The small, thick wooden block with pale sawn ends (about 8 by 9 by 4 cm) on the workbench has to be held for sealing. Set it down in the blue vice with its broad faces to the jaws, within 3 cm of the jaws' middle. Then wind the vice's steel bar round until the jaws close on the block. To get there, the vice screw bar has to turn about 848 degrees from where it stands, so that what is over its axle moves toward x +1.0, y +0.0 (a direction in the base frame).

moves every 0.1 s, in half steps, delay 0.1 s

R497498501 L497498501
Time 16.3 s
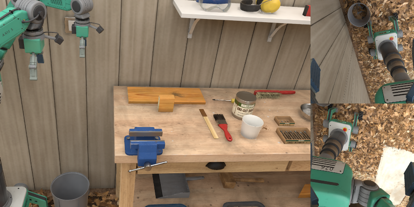C533 R406641505500600500511500401116e362615439 L429660599500600500511500401116e353616638

B500495500
B500483500
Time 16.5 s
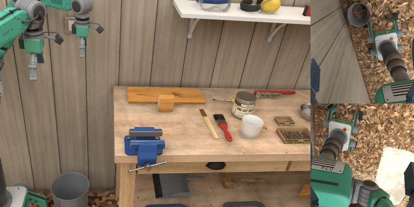C533 R406641505500600500511500401116e362615439 L429660599500600500511500401116e353616638

B500468500
B500454500
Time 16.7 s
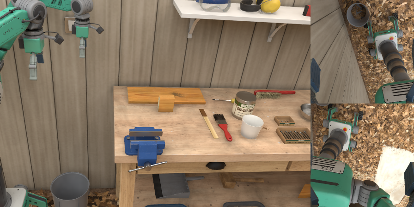C533 R406640504500600499511499401116e362615436 L429661597500600499512499401116e354616635

B500446500
B500446500
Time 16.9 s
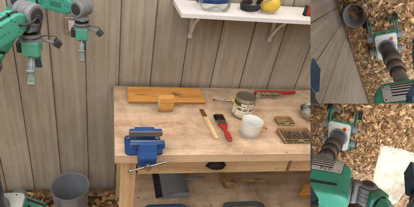C533 R408641492500600499511499401116e363616425 L430661586500600499511499401116e355616624

B500451500
B500463500
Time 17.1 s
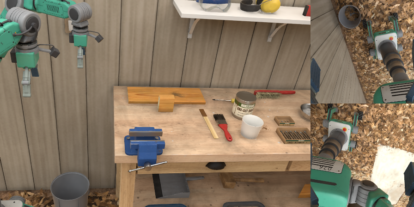C533 R410641475500600501511501401116e364616412 L432660569500600501511501401116e357616611

B500478500
B501493500
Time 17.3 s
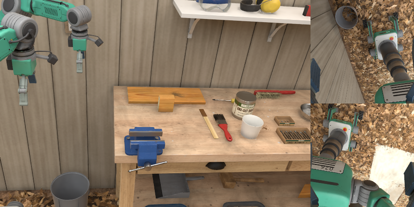C533 R411641466500600501511501401116e366615404 L433660560500600501511501401116e357616603

R494492530 B508499500
B519498500
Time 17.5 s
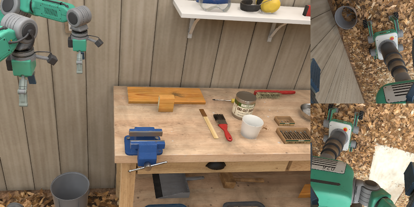C533 R411641469500600500511500401116e368614405 L433660563500600500511500401116e358616604

B530494500
B541490500
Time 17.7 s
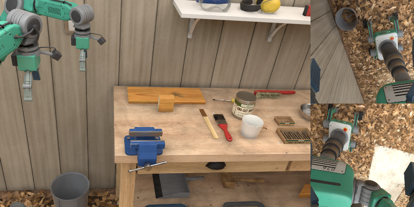C533 R417640473500600499512499401116e374615405 L439660566500600499512499401116e365616603

B550487500
B556486500
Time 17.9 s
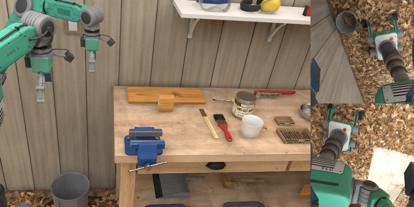C533 R429641469500600500511500401116e385615402 L451660563500600500511500401116e376616600

B560486500
B563488500
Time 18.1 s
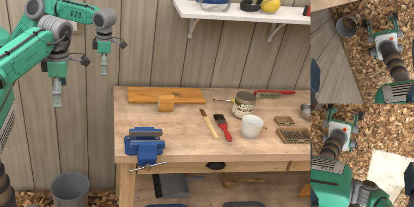C533 R442641466500600500511500401116e398615399 L465660560500600500511500401116e390616598

B562489500
B560489500
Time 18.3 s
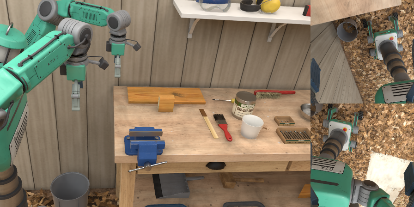C533 R453641465500600500511500401116e405615399 L475660559500600500511500401116e396616598

B555489501
B548490500
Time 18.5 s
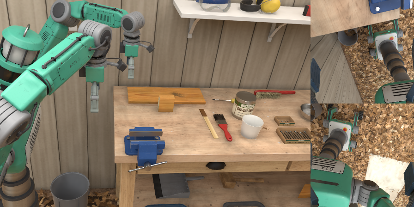C533 R469641464500600500511500401116e425615398 L492661558500600500512500401116e416616597

B539492500
B528494500
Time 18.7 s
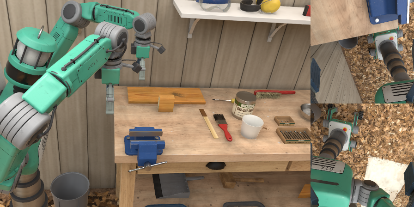C533 R477641464499600500511500401116e430615397 L499661557500600500511500401116e421616596

B517497500
hold
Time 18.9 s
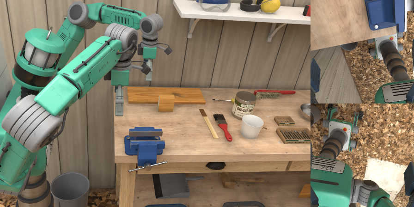C533 R482641463499600500511500401116e436615397 L505661556499600500511500401116e427616596

hold
hold
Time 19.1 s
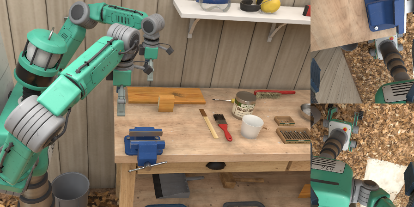C533 R482641463500600500511500401116e438615397 L505660557500600500511500401116e429616596

hold
hold
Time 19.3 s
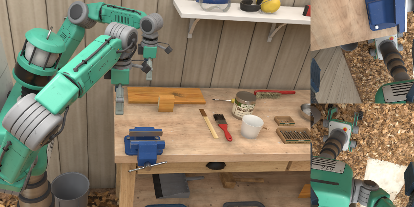C533 R482641464500600500511500401116e438615397 L504660557500600500512500401116e429616596

hold
hold
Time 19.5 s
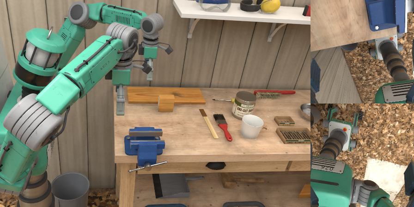C533 R482641463500600500511500401116e438615397 L505660557500600500512500401116e429616596

hold
hold
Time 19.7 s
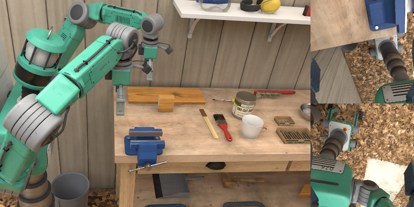C533 R482641463500600500511500401116e438615397 L504660557500600500512500401116e429616596

hold
L502504508500500500492
L505514521500500500484
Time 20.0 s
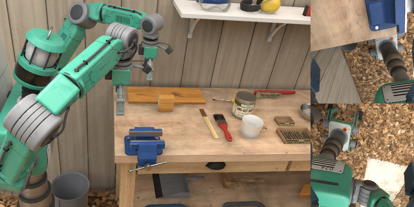C533 R482641463500600500511500401116e438615397 L505660557500600500512500401116e429616596

L512530540
L520542555500502500476
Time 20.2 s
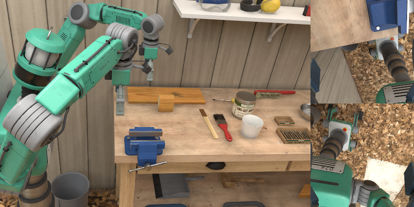C533 R482641463500600500511500401116e438615397 L506663560500600500511500401116e430617598

L525552566
L528556573500502500481
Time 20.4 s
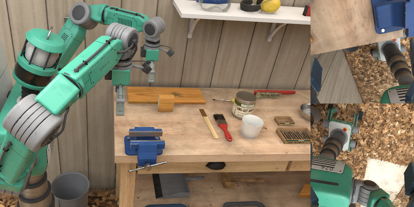C533 R482641463500600500511500401116e438615397 L509668567500600500511500401093e431620602

L528558575
L528558575499502497492e521536544
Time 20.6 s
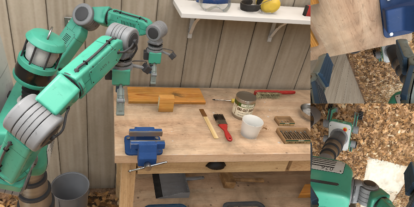C533 R482641463500600500511500401116e438615397 L511673573499600500510500401084e432621604

L526558574
L526558574500500500492
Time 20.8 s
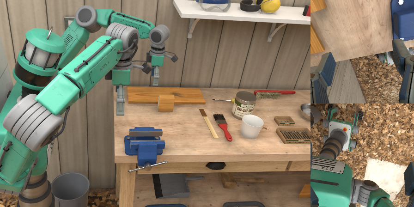C533 R482641463500600500511500401116e438615397 L515682583500600500509500400076e435627612

L526558574
L528560573501502498500
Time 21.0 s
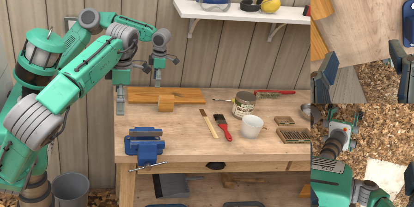C533 R482641464500600500511500401116e438615397 L518687589500600500509500400068e436629613

L527562570
L525562566501502498500e526546525
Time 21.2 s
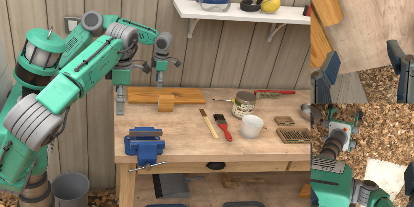C533 R482641464500600500511500401116e438615397 L521694598500600500509500400068e438633616

L522562559e526546523
L519556550e525540517
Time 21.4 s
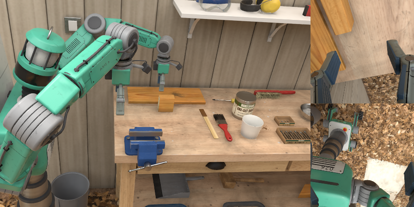C533 R482641464500600500511500401116e438615397 L524701605500600500508500400068e440637619

L512540532
L503524517
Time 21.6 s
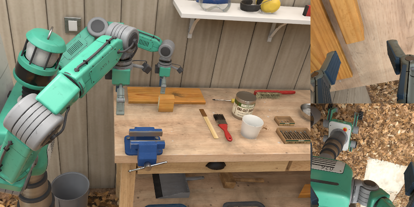C533 R482641464500600500511500401116e438615397 L526708611500600500508500400068e443642622

L501508506
hold
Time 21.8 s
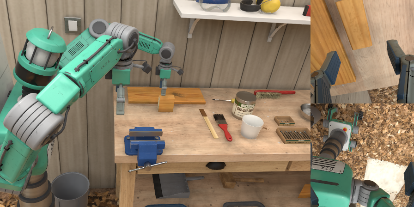C533 R482641464500600500511500401116e438615397 L527712614500600500508500400068e443643623

hold
L497496498500502500500
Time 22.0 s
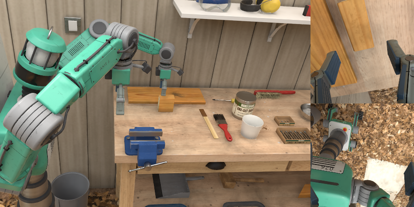C533 R482641464500600500511500401116e438615397 L527712614500600500508500400068e444643622

hold
hold
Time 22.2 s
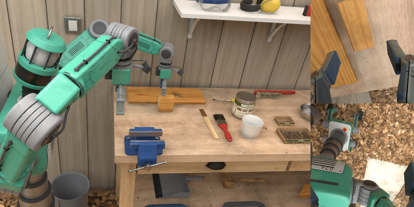C533 R482641464500600500511500401116e438615397 L527712614500600500507500400068e443643623

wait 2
L498494496
L496492495
hold
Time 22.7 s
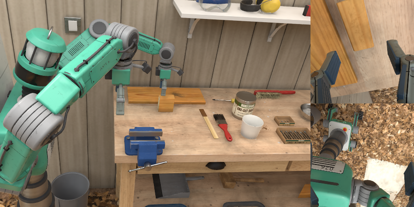C533 R482641464500600500511500401116e438615397 L527712614500600500507500400068e443643623

hold
hold
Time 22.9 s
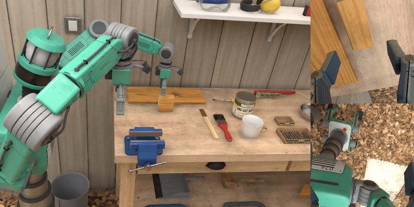C533 R482641464500600500511500401116e438615397 L527711613500600500507500400068e443643623

L510504500500498500500
L520514502500496500492
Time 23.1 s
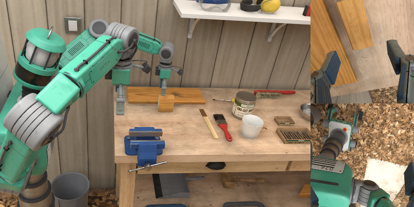C533 R482641464500600500511500401116e438615397 L528712614500600500508500400068e444644622

L529534501500496500500
L532548503501496498500
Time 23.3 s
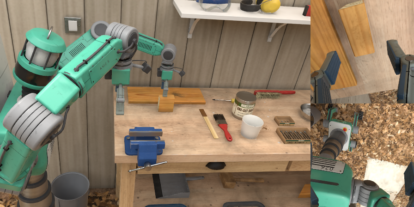C533 R482641464500600500511500401116e438615397 L530714614500600500509500400068e446645621

L520544502
L507530500
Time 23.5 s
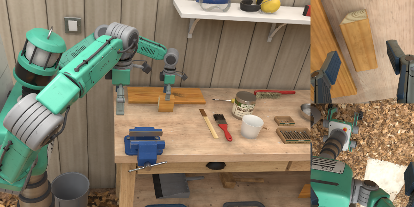C533 R482641464500600500511500401116e438615397 L534720614500600500510500401062e450649620

L498514499
hold
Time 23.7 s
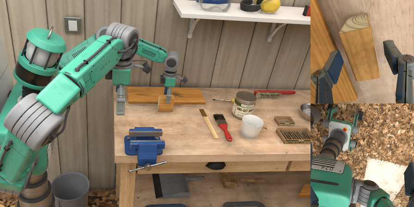C533 R482641464500600500511500401116e438615397 L535723614500600500510500401060e451650619

hold
L498496499500500500460
L498496499500500500460
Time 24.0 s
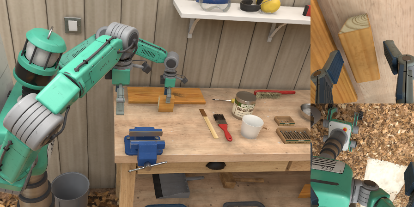C533 R482641464500600500511500401116e438615397 L535724614500600500510500401060e451650620

L498496496500500500460
L498496496500500500460
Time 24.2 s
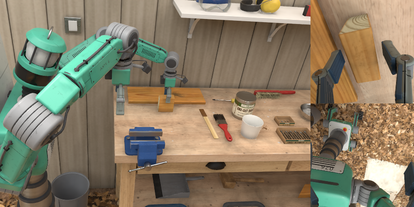C533 R482641464500600500511500401116e438615397 L535724615500600500510500401047e451651619

L497496498500500500462
hold
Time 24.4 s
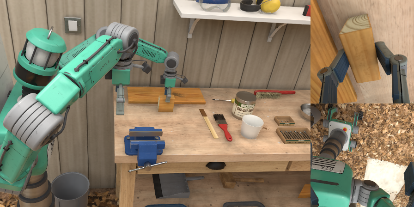C533 R482641464500600500511500401116e438615397 L535724614500600500510500401038e451651619

hold
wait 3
L497482498
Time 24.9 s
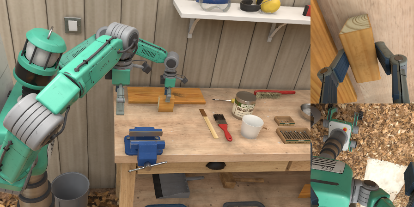C533 R482641464500600500511500401116e438615397 L535724614500600500510500401037e451651620

L496468495
L494446481
